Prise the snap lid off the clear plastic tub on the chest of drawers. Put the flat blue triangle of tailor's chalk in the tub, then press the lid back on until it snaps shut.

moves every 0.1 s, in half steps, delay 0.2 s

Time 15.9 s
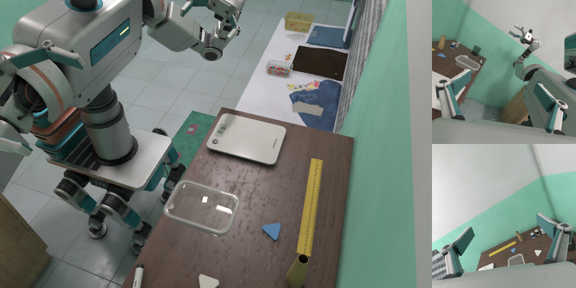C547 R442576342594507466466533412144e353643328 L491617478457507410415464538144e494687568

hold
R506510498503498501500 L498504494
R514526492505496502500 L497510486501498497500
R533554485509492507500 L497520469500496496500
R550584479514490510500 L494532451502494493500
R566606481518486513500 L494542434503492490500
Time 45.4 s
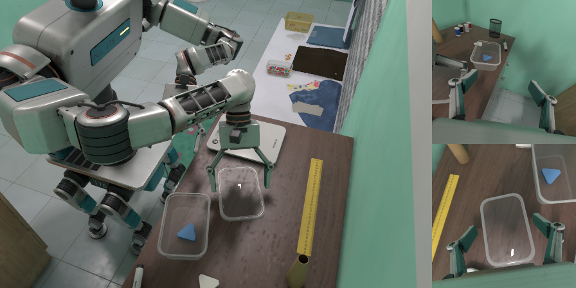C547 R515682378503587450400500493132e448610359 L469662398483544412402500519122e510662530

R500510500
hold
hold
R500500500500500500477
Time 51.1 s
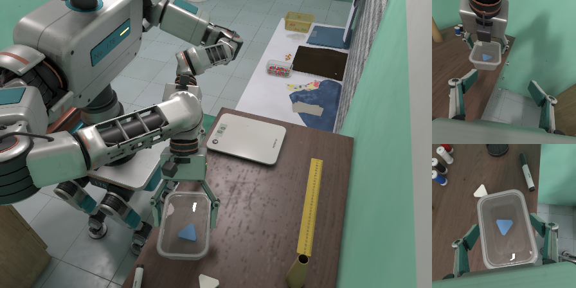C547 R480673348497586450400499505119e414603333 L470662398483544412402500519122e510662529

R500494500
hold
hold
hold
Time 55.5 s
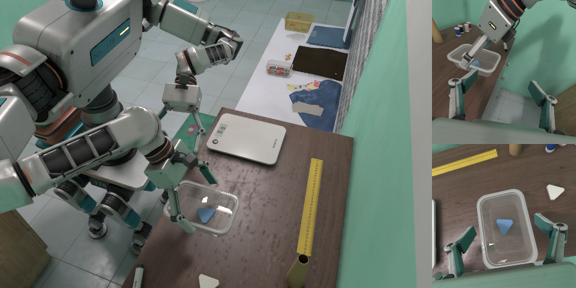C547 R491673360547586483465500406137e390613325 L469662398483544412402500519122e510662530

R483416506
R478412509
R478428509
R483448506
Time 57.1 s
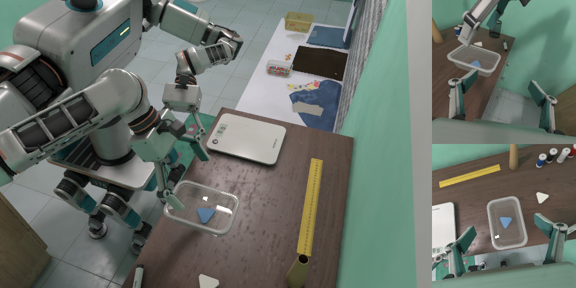C547 R486652362547586483465500406137e386605326 L469662398483544412402500519122e510662530

hold
hold
hold
hold
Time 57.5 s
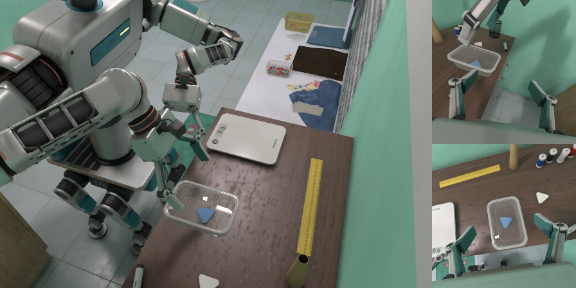C547 R486652362547586483465500406137e386605326 L469662398483544412402500519122e510662530

hold
hold
hold
hold
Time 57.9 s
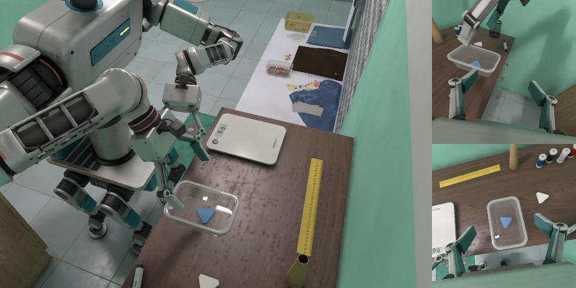C547 R486652362547586483465500406137e386605326 L469662398483544412402500519122e510662530

done
